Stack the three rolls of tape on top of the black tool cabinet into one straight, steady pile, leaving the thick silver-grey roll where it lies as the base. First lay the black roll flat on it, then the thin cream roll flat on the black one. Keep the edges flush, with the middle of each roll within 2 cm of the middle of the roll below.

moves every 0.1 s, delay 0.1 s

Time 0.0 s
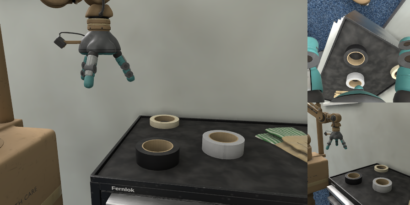C514 R464522412500600500519500598133t500420620i570540620m430540620e374425374

hold
R502504501500501500500t500504500i497498500m503498500
R506511504500503499500t500507500i494496500m506496500
R511520508500507497500t500510500i491495500m509495500
R516528511500512496500t500511499i491495499m509495499
R519533513500516495500t500511499i491495499m509495499
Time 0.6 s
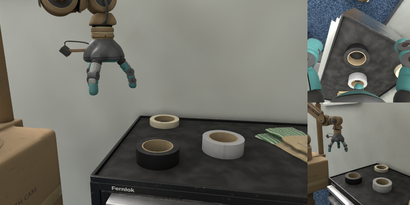C514 R467528415503600500527499596123t500428620i562536620m438536620e379425376

R521534514500517494500t500511499i491495499m509495499
R520533513500517494500t500511500i491495500m509495500
R518531512500518494500t500511500i490494500m510494500
R518532512500518494500t500512500i489494500m511494500
R518534512500517494500t500512500i490494500m510494500
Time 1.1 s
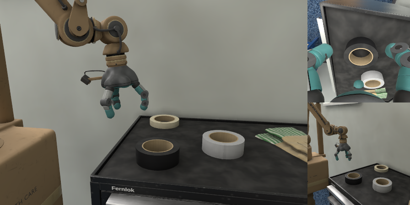C514 R478547422513599497556495583093t500444619i550529620m450529620e401426387

R517536512500516495500t500512500i490494500m510494500
R516538511500515495500t500512500i490494500m510494500
R512533508500511496500t500511500i490494500m510494500
R507524505500506498500t500504499i495497499m505497499
R503513502t500512495i483490493m517490493
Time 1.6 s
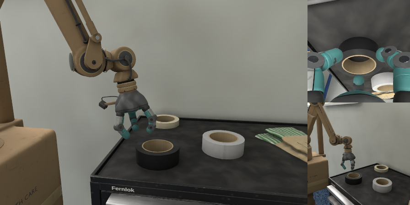C514 R486566427520598493575489566062t500460619i536521620m464521620e423435400

R501505501t500501500i499499500m501499500
Ri499499500m501499500
Rt500507499i491495497m509495497
Rt500499501i502501501m498501501
Rt500505499i494496498m506496498
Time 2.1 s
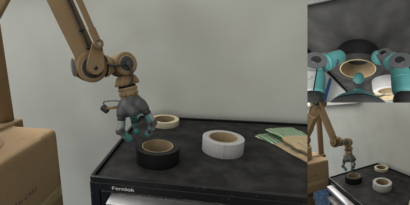C514 R487568428521598492575489565045t500466618i528516617m472516617e427437403

R500501499t500498502i503502503m497502503
R500506499t500502501i499500502m501500502
R499512499t500502501i499500502m501500502
R499518499t500504501i497498501m503498501
R500520499t500504500i496498500m504498500
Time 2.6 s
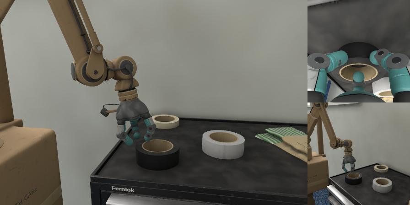C514 R487572427521598492575489565043t500468619i528516620m472516620e429439404

R500516499t500505500i496497500m504497500
R499511500t500505500i495497500m505497500
R499505500t500505500m500500499
Rt500505500i495497500m499501500
Rt500501500i495497500
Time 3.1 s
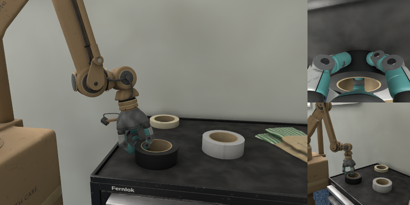C514 R487579427521598492575489565032t500474620i522513620m476514620e435444408

Rt500499500i494497502
Ri493496502
Rt500506497i491495496m507496496
Rt500516491i482490482m519489487
Rt500523483i475485465m528484474
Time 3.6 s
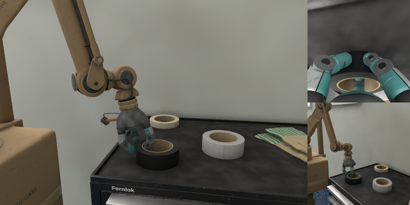C514 R487578427520598492575489565027t500477619i517510622m474515620e435444408

Rt500521483i474485463m530483470
Rt500513490i477487470m528484474
Rt500509493m529484473
Rt500509493i477487471
hold
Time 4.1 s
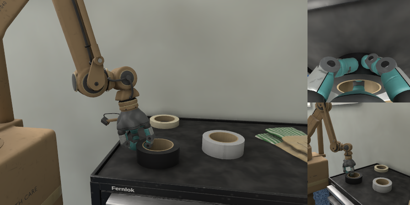C514 R487579427520598493575490565018t500488613i514508618m475514619e436444408

Rt500509492i477487470m529484472
Rt500510492i476487469m530483471
hold
Ri476488469m530484470
R499498500i476488469m530484470
Ri476488469m530484470
Rt500509492i476488469m530484470
Ri476488469m530484470
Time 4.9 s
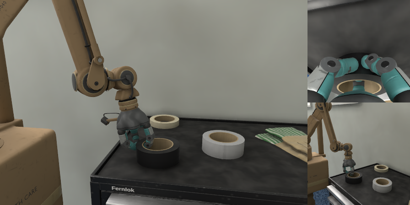C514 R487578427520598493575490565017t500488613i514508618m475514619e435444408

Ri476488469m531484469
R500495500i476489469m531484469
R500488500i476489469m531484469
R505480500500497500500i475489469m531484469
R514473501500493500500i475489470m531484469
R526471502500489499500t499509493i475489470m531485469
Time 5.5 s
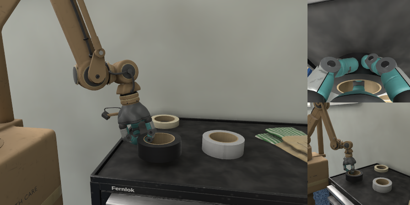C514 R489572427520598493573490567017t500488613i514508618m475514619e432441405

R537475503500486499500i475489470m531485469
R543480504500483499500t499508493i475489469m531485468
R544485504500483499500i475489469m531485468
R544489505500483499500t499508493i475490469m531485468
R544492505500483499500t499508493i475490469m531485468
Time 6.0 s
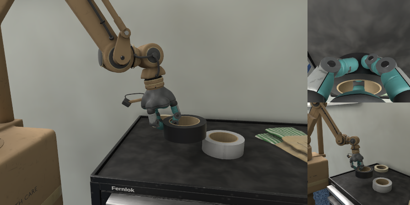C514 R509561429520598499552490585017t500488613i514508618m476514618e431439400

R546495505501483499500t499508494i475490470m531485469
R548497504501483499500t499508494i475490470m531485469
R546499504500485498500t499508494i475490470m531485468
R541501505500488498500t499507494i475490470m531485468
R532503504500492499500t499507494i475490470m531485468
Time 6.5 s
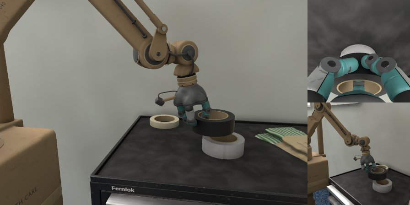C514 R534560431520598505524490597017t500488614i514508618m476514618e442446399

R523504502500496499500t499507494i475490470m531485468
R513503501i475490470m531485468
Rt499507495i475490470m531485468
Rt499507495i475490470m531485468
R499499500501500499500t499507495i475490469m531485467
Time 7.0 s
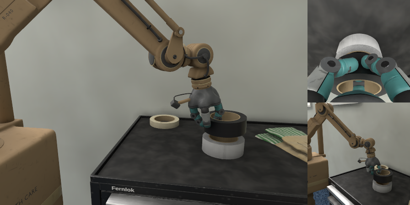C514 R543561432520598506518490598017t500488614i514508618m476514618e449453400

Rt499506495i475490470m531485467
Rt499506495i474491470m531485467
R499503500500500501500t499506495i474491470m531485467
R498508500499500503500i474491470m531485467
R498511499498500503500t499506496i474491470m531485467
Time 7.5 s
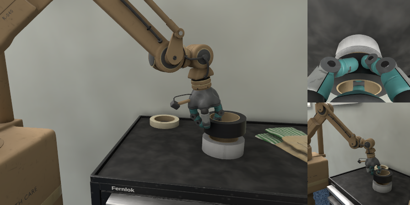C514 R543563432519598507518490598017t500488614i514508618m476514618e449453400

R499510499499500503500t499506496i474491470m532485467
R500506500t499506496i474491470m532485467
Rt499505496i474491470m532486467
R499499500i474491469m532486466
Rt499505496i474491469m532486466
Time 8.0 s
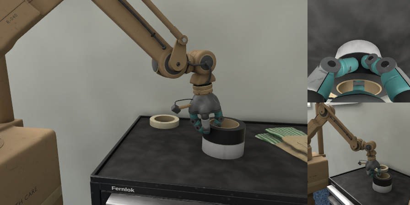C514 R543567432515599505519492598017t500488614i514508618m476514618e452456401

Rt499505496i475490470m531485467
R500500500500500500500t500502498i485496488m518492488
Rt500500501i500500499m501499500
Rt500499500i501500500m501500500
Rt500499500i501501500m501500500
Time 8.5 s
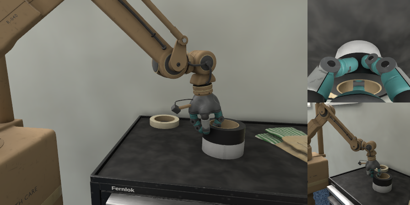C514 R543567432514599505519492598019t500487614i515509618m475515619e452457401

Rt500499499m501500499
Rt500498500i501501499m500500499
Rt500493501i506503499m497502499
Rt500482504i514508500m492505500
R499495500t500479504i516509501m488507500
R499488500t500484504i512507502m492505501
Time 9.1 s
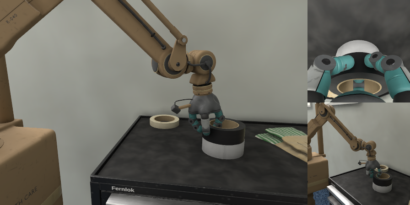C514 R542567432515599505519492598035t500476616i522513618m470517619e452457401

R499481500m496502500
R499477500m500500501
R496480506m502499501
R490488515m503499500
R482496527500500499500m503498500
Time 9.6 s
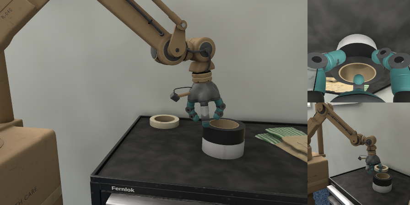C514 R541557434515599505519492598054t500464619i531518619m465520620e448452400

R476500535m503498500
R473502540500499499500
R472504542501499498500m502499500
R471506543
R471507543501499499500
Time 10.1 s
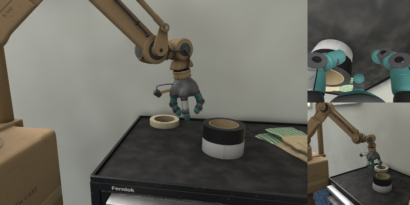C514 R528558454517598506518491598052t500464619i531518619m468518620e442449408

R472508543501499499500
R472509542501499499500
R472510542501499499500
R471511542501499498500
R472512542
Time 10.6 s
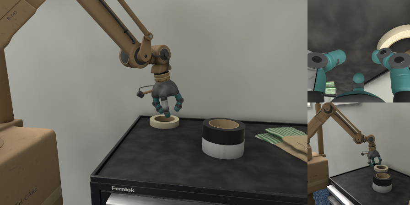C514 R513563478520598507516490598051t500464619i531518619m468518620e437451419

R472513542
R474515538501500499500
R477516534
R482514526
R488511518500499500500
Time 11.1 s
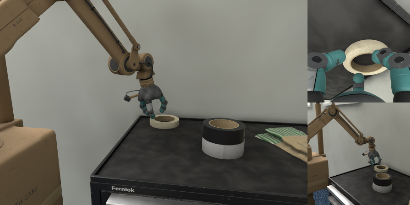C514 R500571499522597508516488598051t500464619i531518619m468518620e433457431

R494507509
hold
hold
hold
hold
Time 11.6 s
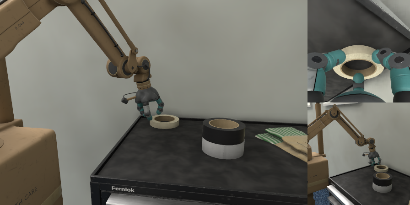C514 R497574502522597508515489598051t500464619i531518619m468518620e433460434

R500505500t500501500i498499500m502499500
R500510499t500504500i496498500m504498500
R500514499
R500515500t500504500i496498500m504497500
R500512500t500504500i496498500m504497500
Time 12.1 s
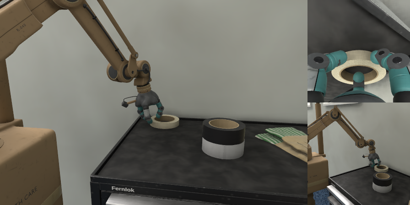C514 R497579502522597508515488598045t500467619i528516620m471517620e434462436

R499509500t500504500i496498500m504497500
Rt500504500i496497500m505497500
R500501500t500504500i496497500m505497500
Rt500504501i495497500m505497500
Rt500504501i495497500m505497500
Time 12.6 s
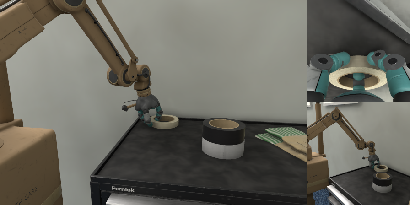C514 R497582502522597508515488598034t500473619i524514620m477513620e435465437

Rt500505500i495497499m506497500
Rt500506500i494497503m506497503
Rt500505497i490494499m507496495
Rt500514490i482489484m519489482
Rt500521482i474485466m529483463
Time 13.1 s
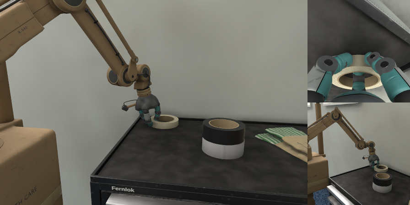C514 R497582502522597508515488598024t500478620i518511623m480512623e435465437

Rt500521482i473485461m530483460
Rt500517486i474485466m530483462
R499499499t500516488i475486468m529483466
Ri475486468
hold
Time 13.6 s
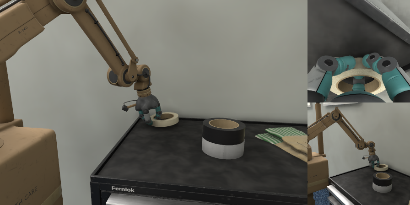C514 R497582502521597508515489598019t500483616i516509619m480511619e435465437

R500498500
R500491500
R501483498t500515489i474487468
R504474492i474487468m530484466
R509467485i474487467
R516465475t499514489i474487467m530484465
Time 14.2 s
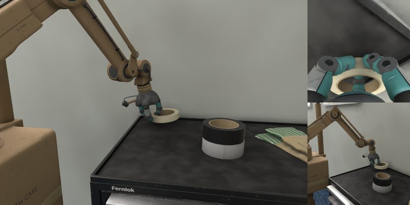C514 R498576501521597508515489598018t500483616i516509619m480511619e434461434

R522469466500501500500t499514489i474487467m530484465
R525474461t499514489i474487467m530484465
R527478460t499514489i474487467m530484465
R528482459500501499500t499514490i474488467m530484465
R528485458t499514490i473488467m530484465
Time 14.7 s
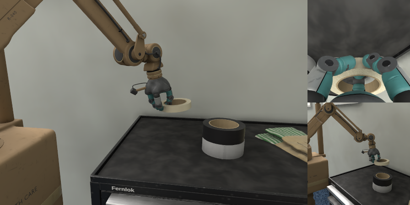C514 R510560483521597508516489598018t500483616i516509619m480511619e434450421

R529487456t499514490i473488467m530484465
R529489456t499514489i473488466m530484464
R529491456500501500500t499513490i473488466m530484464
R529492456t499513490i473488466m530484464
R529494456t499513490i473488466m530484464
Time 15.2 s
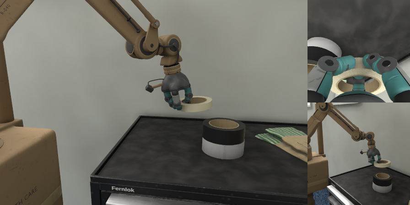C514 R525554460521597508517488598018t500483616i516509619m480511619e437446410

R528496457t499513491i473488466m530484464
R526499460500501499500t499513491i473488466m530484464
R523501464t499512491i473488466m530484464
R517503473t499512491i473488466m530484464
R511503483t499512491i473488465m530484463
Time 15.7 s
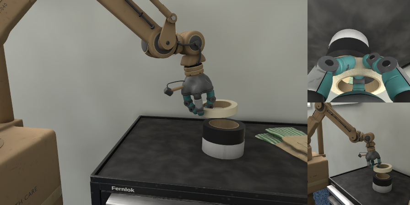C514 R540552437522597508518488598018t500483616i516509619m480511619e443447401

R505502492t499512491i473488465m530484463
Rt499512492i473488465m530484463
Rt499512492i473488465m530484463
Rt499512492i473488465m530484463
R500500500t499512492i473489465m530484463
R501505501498500504500t499511492i473489465m530484463
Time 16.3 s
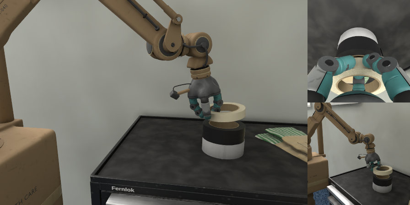C514 R543554433522597508518488598018t500483616i516509619m480511619e445449399

R501510501497500508500t499511492i472489465m530484462
R502512501497500508500t499511492i472489465m530484462
R501510500498500505500t499511493i472489465m531484462
Rt499511493i472489465m530484462
R499500500t499510493i472489465m531484462
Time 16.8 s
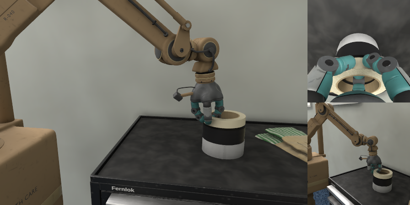C514 R543559433512599504519494598018t500483616i516509619m480511619e450454401

Rt498511493i472489465m531484462
Rt498510493i472489465m531484462
Rt498510494i472489465m531484462
Rt498510494i472489465m531484462
R499500500t499505497i483492485m520490484
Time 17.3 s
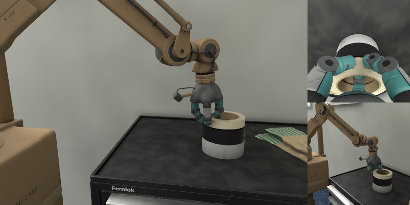C514 R543559433511599504519494598019t500482617i516509619m480511619e450454401

Rt500500499i499500500m501500500
R500500500t500499500i501500500
Rm500500499
Rt500499500i500500499
Ri501500499m500500499
Rt500495500i504503499m498501499
Rt500487501i511506499m494504499
